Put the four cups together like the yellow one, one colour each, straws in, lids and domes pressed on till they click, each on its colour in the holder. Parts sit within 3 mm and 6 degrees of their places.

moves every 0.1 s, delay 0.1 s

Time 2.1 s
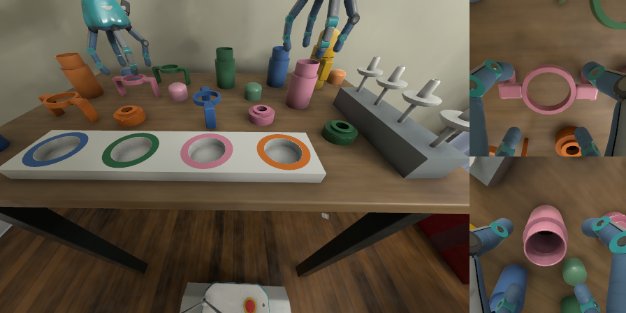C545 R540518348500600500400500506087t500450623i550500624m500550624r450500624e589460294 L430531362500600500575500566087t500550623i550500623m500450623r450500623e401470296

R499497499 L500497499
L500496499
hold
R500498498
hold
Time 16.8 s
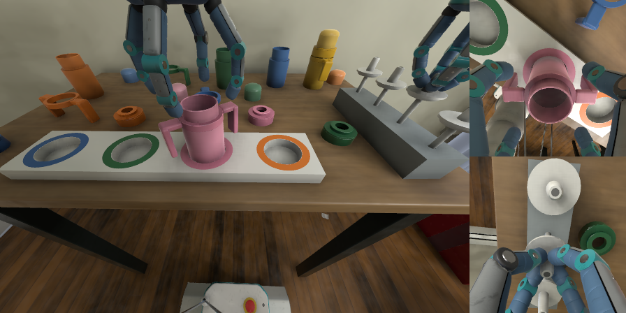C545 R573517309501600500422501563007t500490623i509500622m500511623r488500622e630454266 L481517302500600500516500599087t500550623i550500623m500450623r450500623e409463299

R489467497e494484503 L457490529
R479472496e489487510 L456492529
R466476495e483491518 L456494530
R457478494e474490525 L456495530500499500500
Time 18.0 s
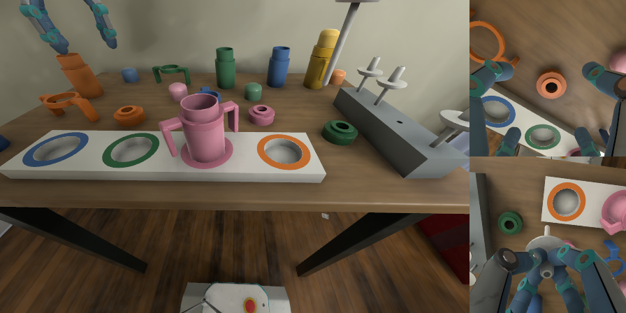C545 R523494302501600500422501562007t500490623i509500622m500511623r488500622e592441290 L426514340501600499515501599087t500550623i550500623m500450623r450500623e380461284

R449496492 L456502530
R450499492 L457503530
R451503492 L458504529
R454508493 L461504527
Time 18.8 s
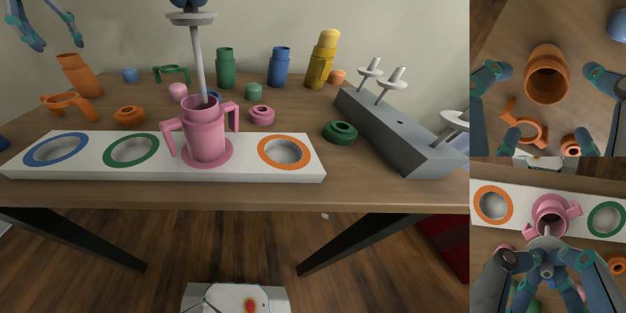C545 R487505297501600500421501561007t500490623i509500622m500511623r488500622e559446295 L394518363500600500515500599087t500550623i550500623m500450623r450500623e390464290

R500533499
R500523499
R500511499
hold
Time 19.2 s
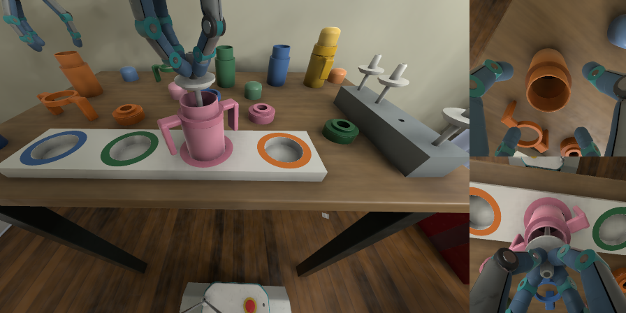C545 R487515297501600500421501561007t500490623i509500622m500511623r488500622e559450296 L394518363500600499514501599087t500550623i550500623m500450623r450500623e390464290

hold
hold
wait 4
R501501499
R501504499m499482489r516499491
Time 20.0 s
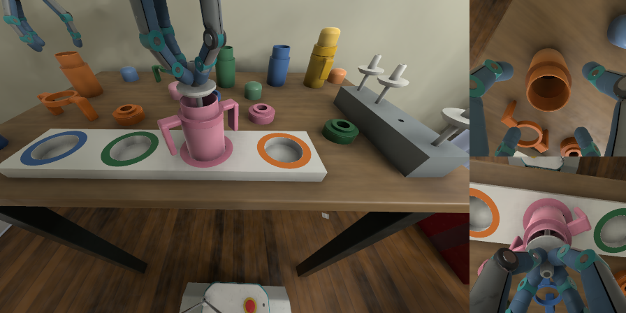C545 R487515297501600500421501561007t500490623i509500622m500511623r488500622e559451296 L394518363500600499514501599087t500550623i550500623m500450623r450500623e390464290

R500504499
R499504498
R500505499
R500505499
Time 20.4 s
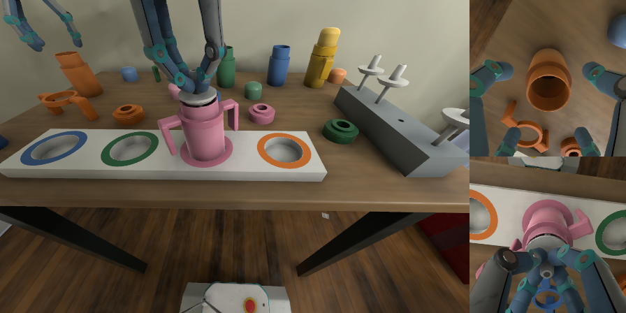C545 R487518297501600500421501561007t500490623i509500622m500511623r488500622e559452296 L394518363500600499514501599087t500550623i550500623m500450623r450500623e390464290

R500503499
Ri484499491m499482489
Rt500513492i484499491m499482489r516499491
Ri484499491m499482489r516499491
Rt500510494i488499493m499486492r512499494 L500499499t500495500i496500500m500504500r504500500
R500499499t500503498i496500498m500495498r504500498 L500504500t500494500i495500500m500505500r505500500
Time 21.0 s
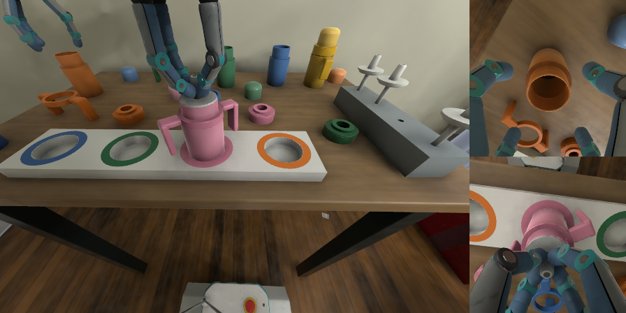C545 R487519297501600500421500561007t500490623i509500622m500511623r488500622e559453296 L394518363500600499514501599086t500550623i550500623m500450623r451500623e390464290

Rt500499500i501500500m500501500r499500500 L500510500i495500500r505500500
Rt500498500i502500500m500502500r498500500 L500516500t500496500i495500500m500505500r505500500
R501499499t500497500i503500500m500503500r497500500 L500519499t500495500i495500500m500505500r505500500
R501498499t500496500i504500500m500504500r496500500 L500520499i495500500m500505500r505500500
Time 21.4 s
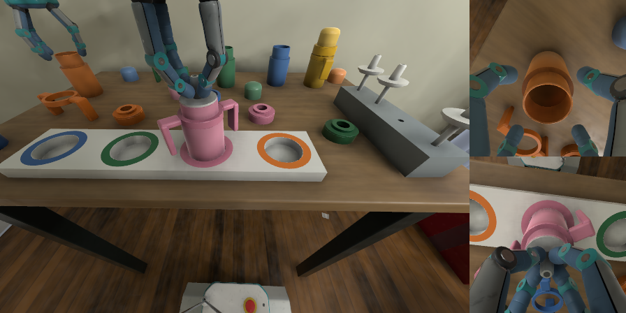C545 R487519297501600500421501561012t500487623i511500623m500513623r486500623e559453296 L394525363500600499514501599073t500543623i544500623m500456623r456500623e390467291

R500496500t500488500i513500500m500513500r488500500 L500519499t500495500i495500500m500505500r505500500
R500490499t500481500i521500500m500520499r480500500 L500514500t500495500i495500500m500505500r505500500
R500484499t500475500i527500500m500526499r474500500 L500509499t500495500i495500500m500505500r505500500
R500480499t500473500i529500500m500528500r471500500 Lt500495500i495500500m500505500r505500500
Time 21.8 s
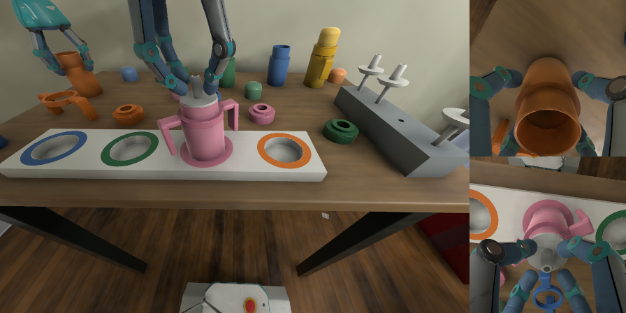C545 R487515297501600500421501561047t500469623i529500623m500529623r469500623e559451296 L394532363500600499514501599062t500537623i538500623m500462623r462500623e391471291

R500480499r481500500 L500499499t500495500i495500500m500505500r505500500
R500488499t500489500i513500500r489500500 Lt500495500i495500500m500505500r505500500
Lt500500499i495500500m500501500r502500500
Lt500496499i495500499m500506499r506500499
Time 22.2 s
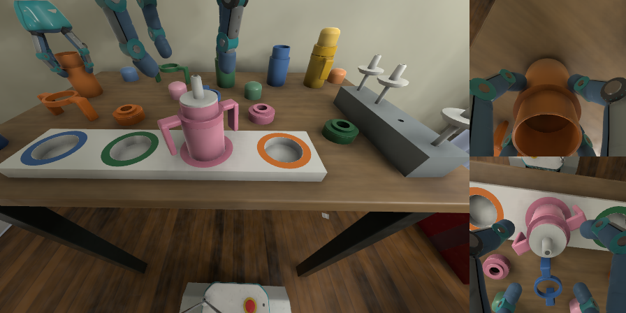C545 R487510297501600500421501561086t500450623i549500623m500549623r451500623e559448295 L394532363500600499514501599057t500534623i535500624m500464624r465500624e391471291

Lt500491497i487500496m500514496r513500496
Lt500485496i480500493m500521493r521500493
Lt500485495i480500493m500521493r521500493
R500498499
L500497499
Lt500486496
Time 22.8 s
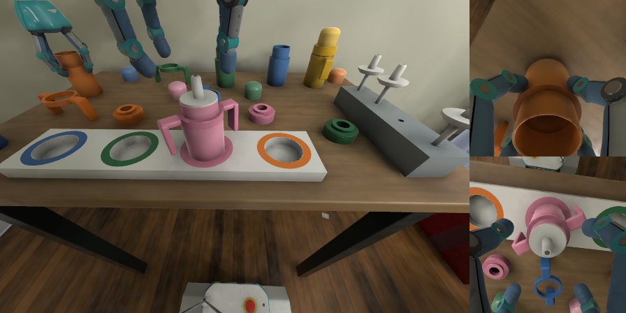C545 R487510297501600500421501561086t500450623i550500623m500550623r450500623e559448295 L394532363500600499514501599053t500533623i533500623m500466623r466500623e391471291

hold
hold
R507496504 L500491499
R516493510 L502483498
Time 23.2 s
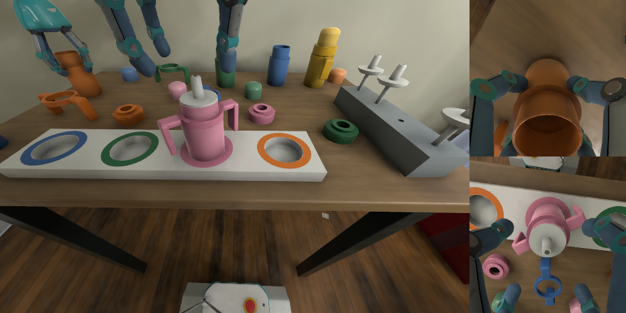C545 R488510298501600500421501561086t500450623i550500623m500550623r450500623e561448295 L394531363500600499514501599053t500533623i533500623m500466623r466500623e391470291

R528493518 L512476494
R536495525 L523473487
R540497528e535499499 L532472482
R542498529e536499497 L539474479500501500500
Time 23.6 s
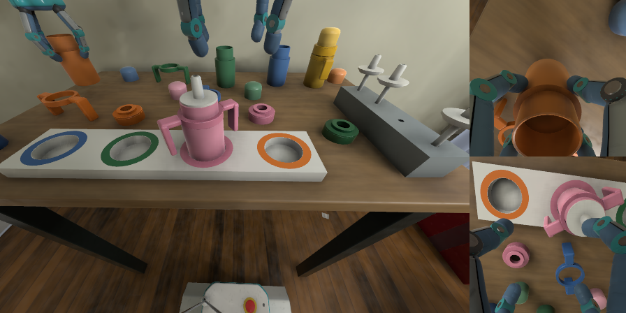C545 R503508308501600500421501561086t500450623i550500623m500550623r450500623e574448296 L403521358500600500514500599053t500533623i533500623m500466623r466500623e386465288

R542499529e533501496 L542477477
R542500529500500500500 L542481476
R542500529 L543482476500500500500
R542500529 L544483476
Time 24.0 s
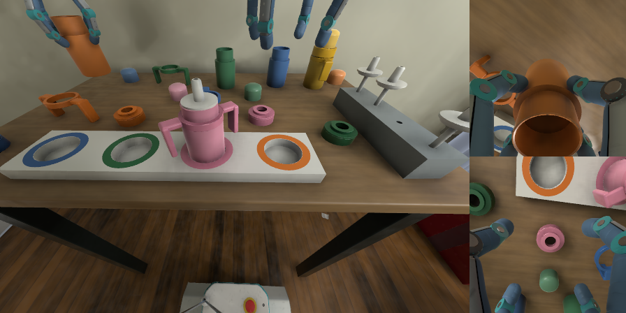C545 R522509322500600500421501561086t500450623i550500623m500550623r450500623e588450293 L422512348499600500515500599053t500533623i533500623m500466623r466500623e384461286

R542500529 L545484476
R542500530 L545485476
R541500529500500501500 L544487476500501500500e514491507
R541500529e516502493 L545488475
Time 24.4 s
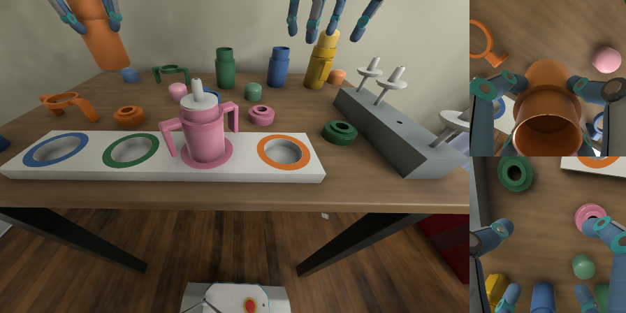C545 R540510335500600499421501561086t500450623i550500623m500550623r450500623e598452291 L442506338499600500515500599053t500533623i533500623m500466623r466500623e388457289

R541500528501500500500 L545488475
R538500527 L545489475
R530501521 L545491476
R521500514 L546492476
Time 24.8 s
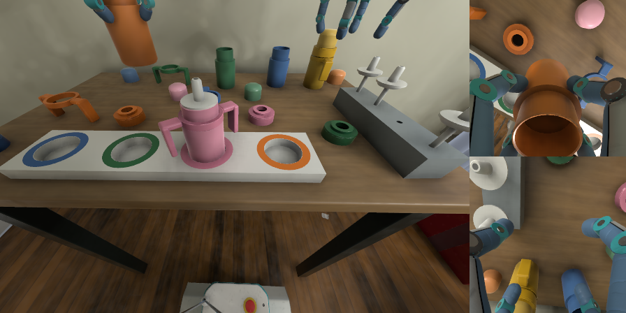C545 R556511347500600500421500561086t500450623i550500623m500550623r450500623e601454289 L462502327499600500516500599053t500533623i533500623m500466623r466500623e398455294

R510499506 L546493475499501500500
L546494474
L546496474
L546498475
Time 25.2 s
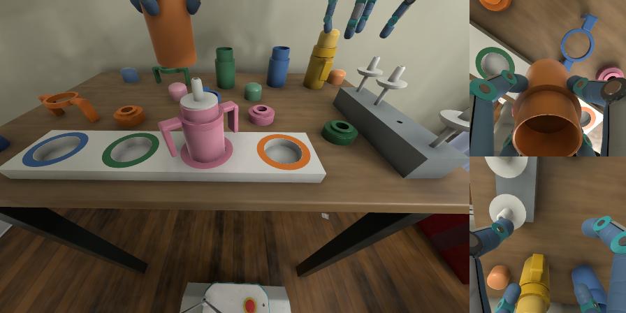C545 R559511349500600500421500561086t500450623i550500623m500550623r450500623e601454289 L482500316499600499517501599053t500533623i533500623m500466623r466500623e413453299

L545501476
L545503475500501499500
L545506475
L544511476
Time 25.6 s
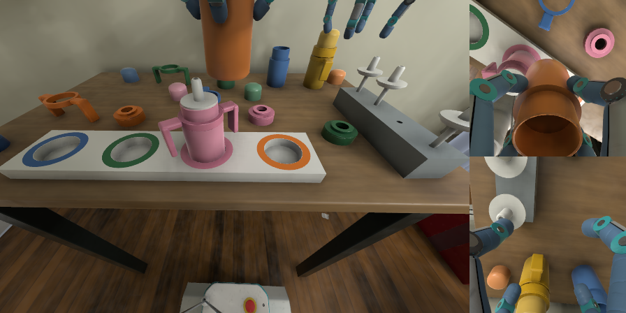C545 R559511349500600500421500561086t500450623i550500623m500550623r450500623e601454289 L502502306500600499517501598053t500533623i533500623m500466623r466500623e431453301

L541518478
L537524480
L527532485
L516536490
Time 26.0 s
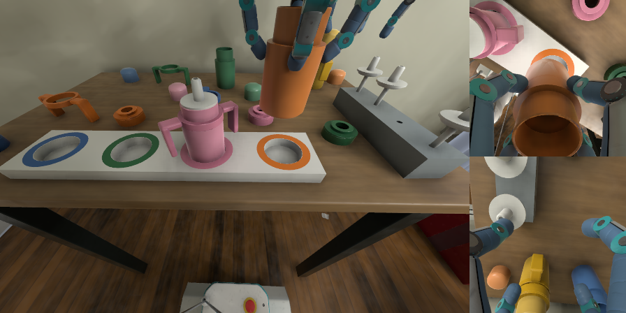C545 R559511349500600500421500561086t500450623i550500623m500550623r450500623e601454290 L518514298499600499517501598053t500533623i533500623m500466623r466500623e446459300

L506531495
L501522498
L500511499
hold
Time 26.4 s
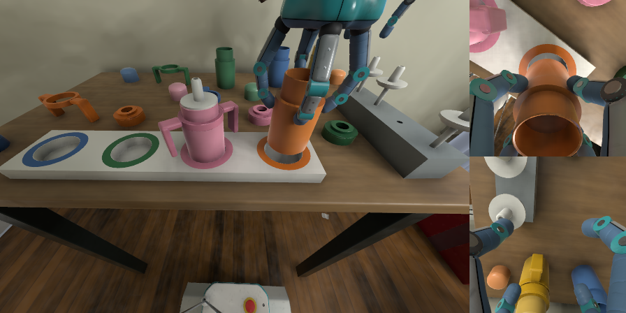C545 R559511349500600500421500561086t500450623i550500623m500550623r450500623e601454289 L520524296500600499517501598053t500533623i533500623m500466623r466500623e448465300

L500498500501501500500
hold
L500499499500500500500
L499502500
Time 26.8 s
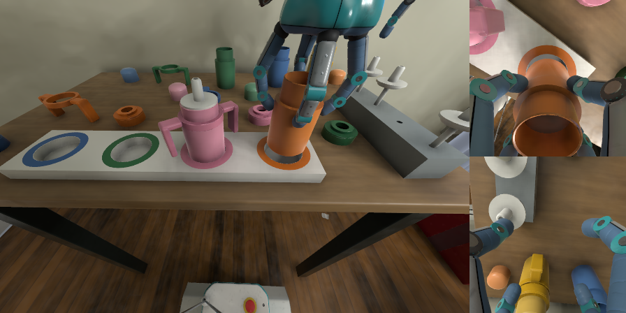C545 R559511349500600500421500561086t500450623i550500623m500550623r450500623e601454289 L520524297500600500518500598053t500533623i533500623m500466623r466500623e448465300

L499505500
L500507500
L500508500
L500509499
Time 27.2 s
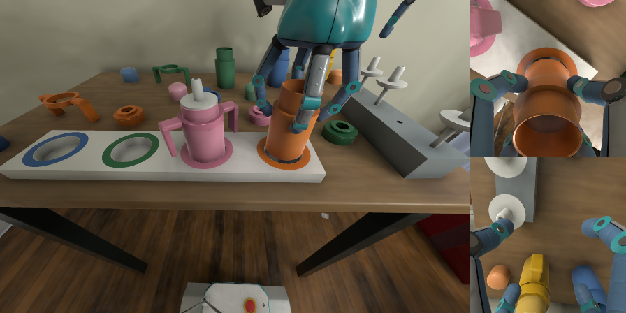C545 R559511349500600500421500561086t500450623i550500623m500550623r450500623e601454289 L520528297500600500518500598053t500533623i533500623m500466623r466500623e448467300

L500509499
L500507499
L500504499
L500501499
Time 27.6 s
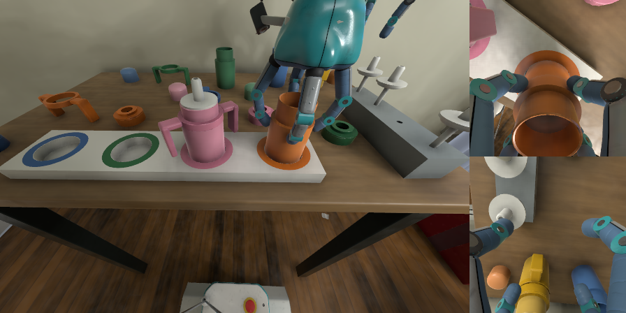C545 R559511349500600500421500561086t500450623i550500623m500550623r450500623e601454289 L520532297500600500518500598053t500533623i533500623m500466623r466500623e448469299

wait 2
Lt500493498i490500497m499511497r511500497
L500498499t500499500i499500500m500501500r501500500
Lt500502500i501500500m500499500r499500500
Lt500503500i503500500m500497500r497500500
L500497500t500504500i503500500m500497500r497500500
L500495500t500508500i508500500m500492500r492500500
L499486499t500514500i514500500m500487500r486500500
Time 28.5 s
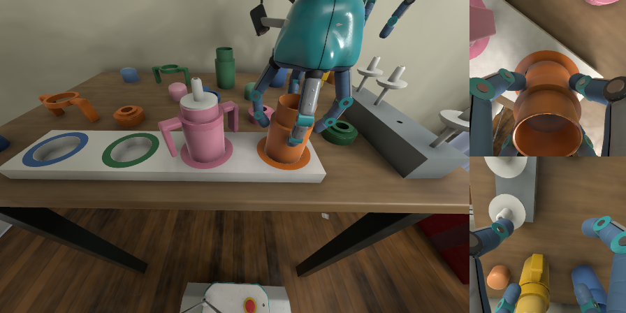C545 R559511349500600500421500561086t500450623i550500623m500550623r450500623e601454289 L520531297500600499518501598061t500537623i537500623m500462623r463500623e448468299

L497477499r488500500
L490468502
L482463504500501500500
L470465508500504500500
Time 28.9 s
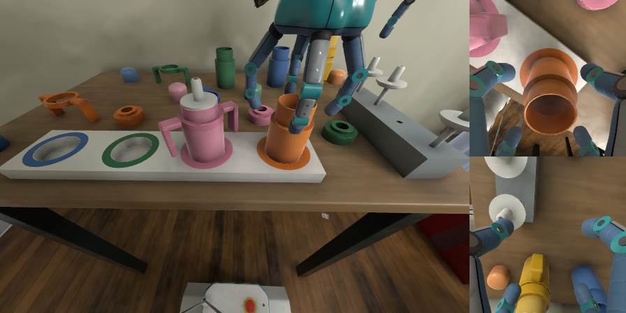C545 R559511349500600500421500561086t500450623i550500623m500550623r450500623e601454290 L517520298500600500518500598085t500549623i549500623m500451623r451500623e443461301

L460472511500508500500
L453480513500509500500
R499499499500499500500 L451487514499509501500
R492503496500496500500 L450492514500509501500
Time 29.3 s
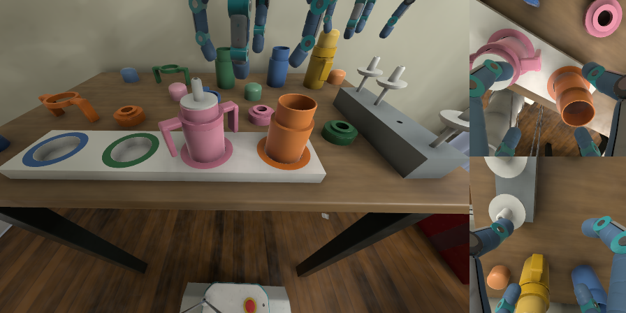C545 R559511349500600500421500561086t500450623i550500623m500550623r450500623e601454290 L499510303500600500529500596086t500550623i550500623m500450623r450500623e424457301

R482509492500493500500 L450495514500510500500
R471516487500492500500 L449498514500510500500
R463521484500491500500e488507506 L449501514500509500500
R459523482500491500500 L450503514500509501500
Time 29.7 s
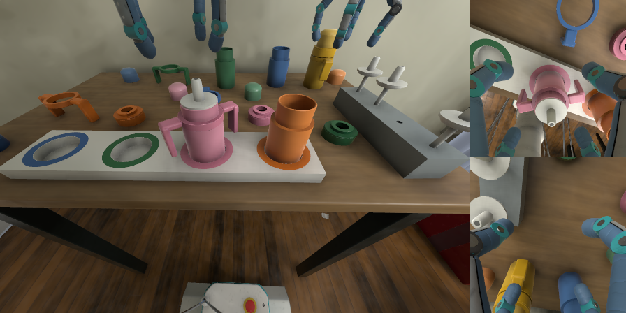C545 R549517345500600500415500553086t500450623i550500623m500550623r450500623e597457292 L476509310500600500543500590086t500550623i550500623m500450623r450500623e402457296

R458522482500491500500 L450504515500509501500
R458524482500491500500 L450506514500509500500
R459523483500492500500 L450507514500509500500
R459523482500491500500 L450509514500509500500
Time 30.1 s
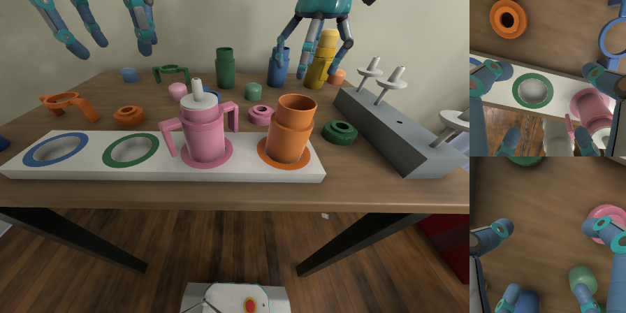C545 R531528337500600499408501540086t500450623i550500623m500550623r450500623e587463295 L454512316500600499555501584086t500550623i550500623m500450623r450500623e385459287

R461522483501491501500 L450510514501509500500
R470517486500491501500 L451511514501510501500
R479510490500492500500e484504502 L452512514500510501500
R490504495500495500500 L452514514500509500500
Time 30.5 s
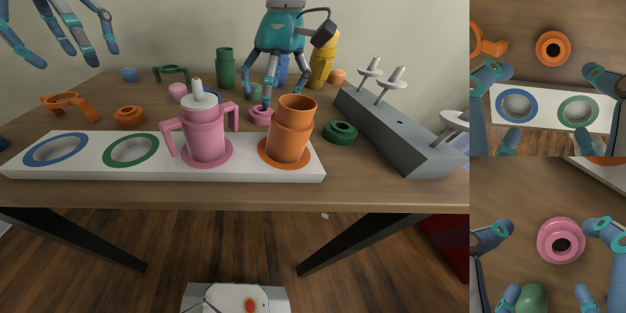C545 R516536331500600499404500527086t500450623i550500623m500550623r450500623e578468297 L432517323500600500566500575086t500550623i550500623m500450623r450500623e374460278

R497500499 L452516513500509500500
L454519513500510500500
L459520512501510500500
L470519508501509500500
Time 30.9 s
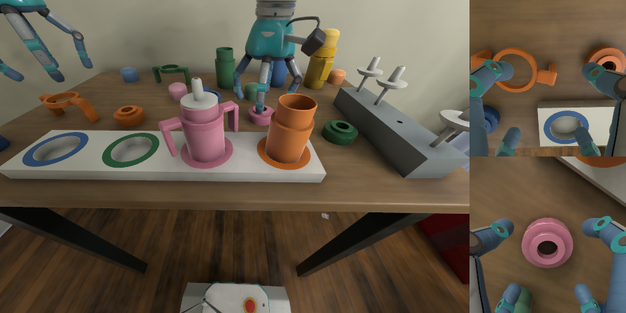C545 R514537330500600499403500524086t500450623i550500623m500550623r450500623e577467297 L411525329500600499576500565086t500550623i550500623m500450623r450500623e368463271

L483516504500508501500
L493509501500505501500
hold
hold
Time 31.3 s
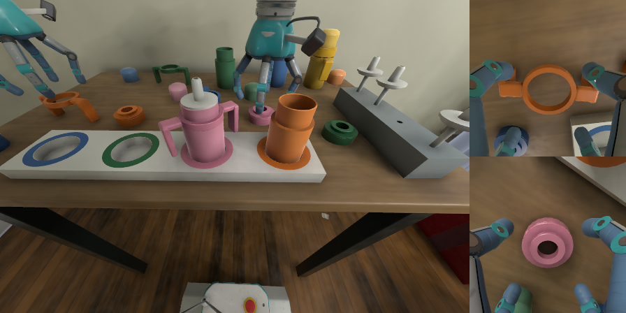C545 R514537330500600499403500525086t500450623i550500623m500550623r450500623e577467297 L405531331499600500582501557086t500550623i550500623m500450623r450500623e367465270

hold
R500502499t500506500i495500500m500495500r505500500
R500506499
R500510498i495500500m500495500
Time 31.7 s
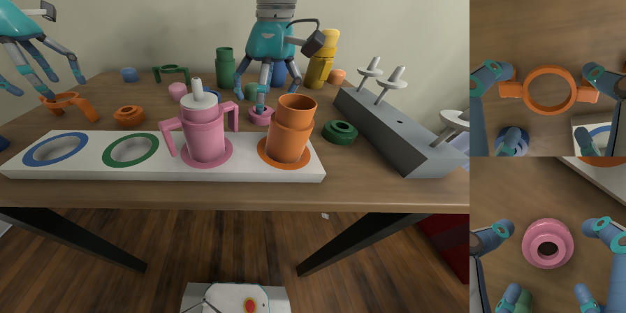C545 R514539330500600499403500525080t500454623i547500623m500547623r453500623e577468297 L405531331499600500582501557086t500550623i550500623m500450623r450500623e367465270

R501512499t500505500i495500500m500495500r505500500
R501512499t500504500i495500500m500495500r505500500
R500511499t500505500i495500500m500495500r505500500
R500508499t500505500i495500500m500495500r505500500
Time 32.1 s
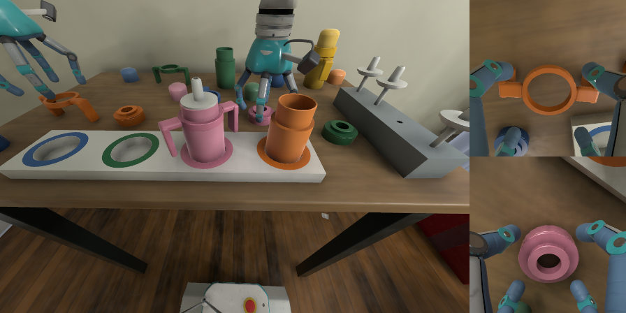C545 R514545330500600499403500525069t500459623i542500623m500542623r458500623e576472296 L405531331499600500582501557086t500550623i550500623m500450623r450500623e367465270

R500505499t500505500i495500500m500495500r505500500
Rt500505500i495500500m500495500r505500500
Rt500505500i495500500m500495500r505500500
Rt500505500i495500500m500495500r505500500
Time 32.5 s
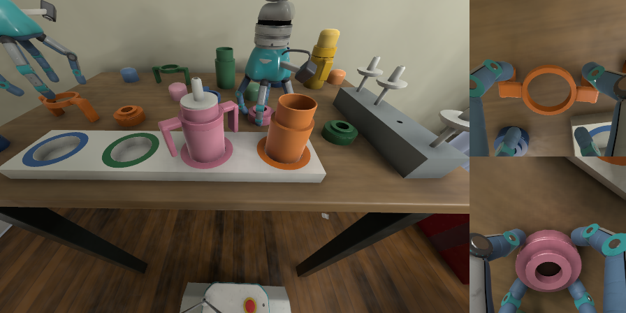C545 R514546330500600499403500525058t500465623i537500623m500537623r463500623e576473296 L405531331499600500582501557086t500550623i550500623m500450623r450500623e367465270

Rt500506500i495500500m500495500r505500500
R500497499t500501500i499500500m500499500r501500500
R500491499t500511496i485500495m500484495r516500495
R499483499t500521491i471500488m500469487r530500487
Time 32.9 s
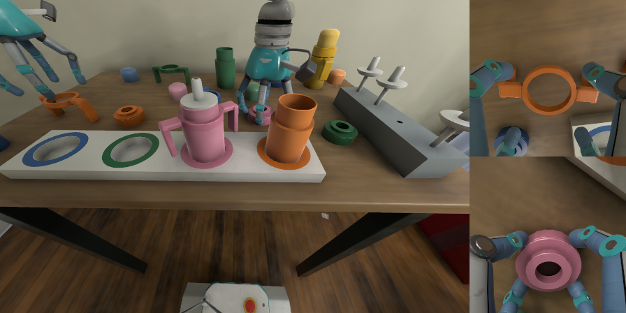C545 R514545330500600499403500525056t500467624i534500623m500536623r466500623e576472296 L405531331499600500582501557086t500550623i550500623m500450623r450500623e367465270

R498471497t500529486i462500480m500460479r539500479
R495461493i463500481m500461480r537500481
R489456486m500462481e498472501
R484456479t500527488
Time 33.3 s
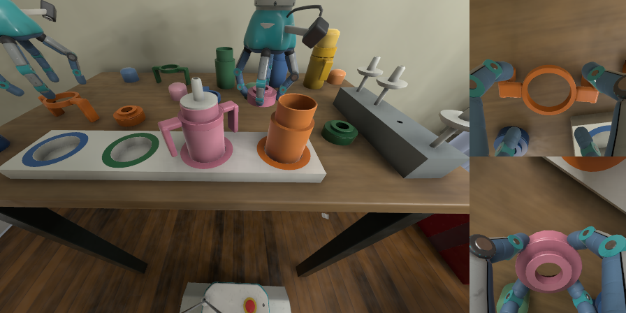C545 R512530327500600500403500525053t500469623i533500622m500534623r467500622e577463297 L405531331499600500582501557086t500550623i550500623m500450623r450500623e367465270

R480459474500499500500
R477463470500499500500
R474468467
R471473465500499500500
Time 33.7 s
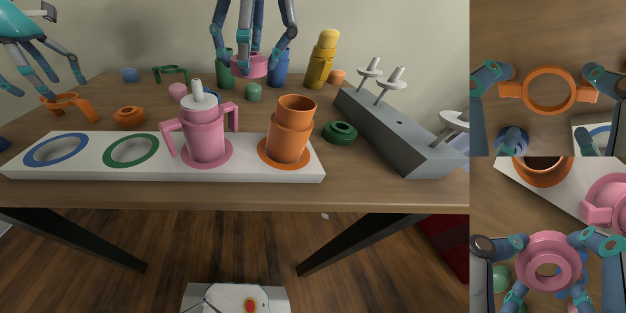C545 R502514315500600500403500524053t500469623i533500622m500534623r467500622e572454297 L405531331499600500582501557086t500550623i550500623m500450623r450500623e367465270

R470480463
R471488464500499500500
R477501470
R483512479
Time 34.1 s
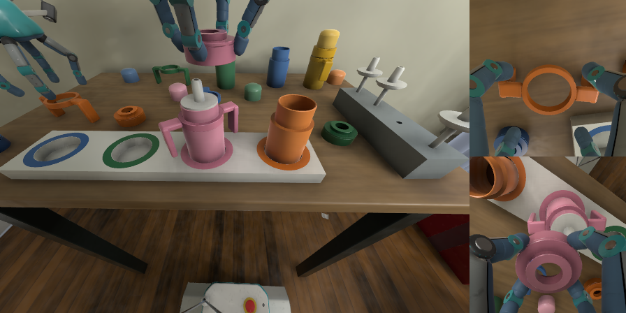C545 R490510300500600500403500522053t500469623i533500622m500534623r467500622e563451296 L405531331499600500582501557086t500550623i550500623m500450623r450500623e368465271

R491518489e491506500
R497519496500499500500e494506500
R500511498e498508501 Le500498500
R500502499e501505501
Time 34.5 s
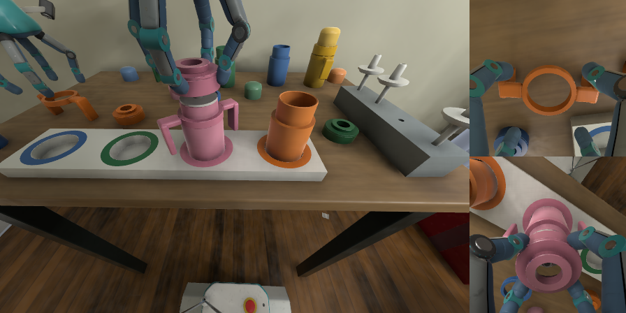C545 R487516297500600500402500522053t500469623i533500622m500534623r467500622e560453296 L405530331499600499582501557086t500550623i550500623m500450623r450500623e367464270

Re500500500
L500501499
hold
hold
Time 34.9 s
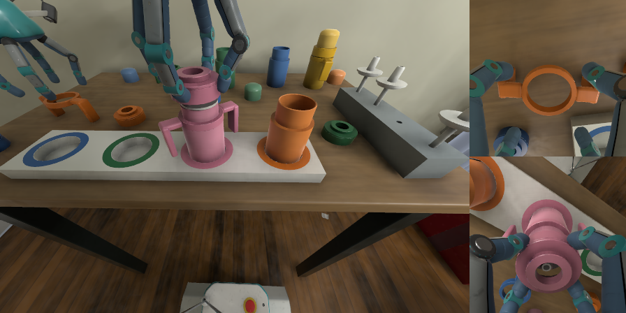C545 R487517297500600500402500522053t500469623i533500622m500534623r467500622e560454296 L405531331499600500582501557086t500550623i550500623m500450623r450500623e368464270

hold
R501503498505500503500
R503506497508500505500
R503505497506500504500
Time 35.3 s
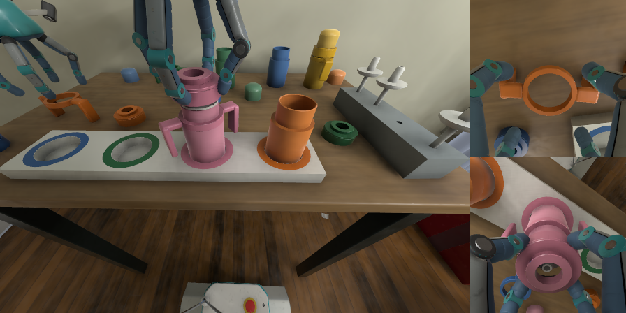C545 R488518297496600506402495521053t500469623i533500622m500534623r467500622e562454296 L405531331499600500582501557086t500550623i550500623m500450623r450500623e368464271

R501503498
R499502500
R499501501
R499500501
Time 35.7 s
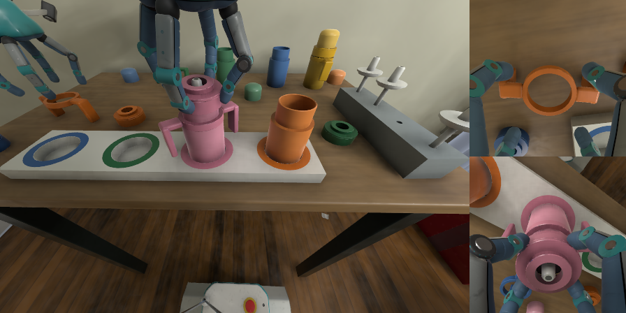C545 R488520297494600508403493521053t500469623i533500622m500534623r467500622e563455297 L405531331499600500582501557086t500550623i550500623m500450623r450500623e368464271

R499499500499500499500
R499500500495500497500
R499500501492500495500
R499500500494500496500
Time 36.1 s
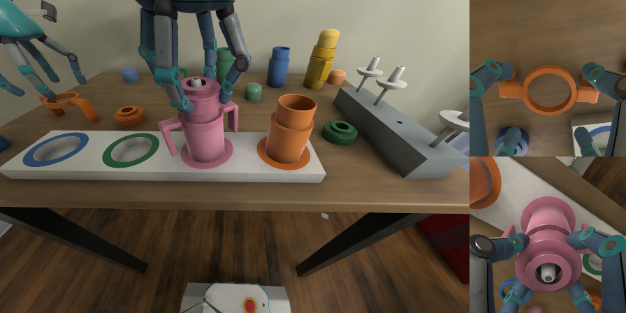C545 R488521297499600501402498521053t500469623i533500622m500534623r467500622e560456297 L405531331499600500582501557086t500550623i550500623m500450623r450500623e368464271

hold
hold
R500502498i464501482r537501482
R501507498i464501482r537501482
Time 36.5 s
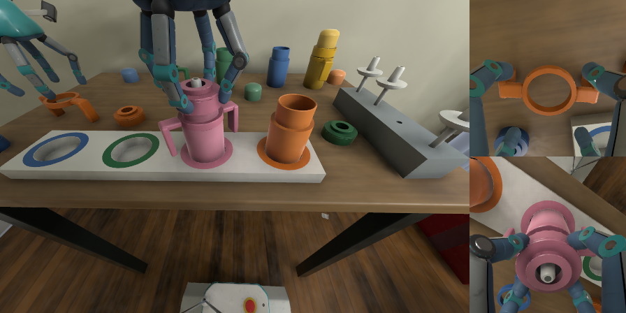C545 R487521297500600499402500522053t500469623i533500622m500534623r467500622e560457297 L405531331499600500582501557086t500550623i550500623m500450623r450500623e368464271

R501508499i464501482r537501482
R500508500i463501482r536501482
R500509499i463501482r536501482
R500511499i464501482r536501482
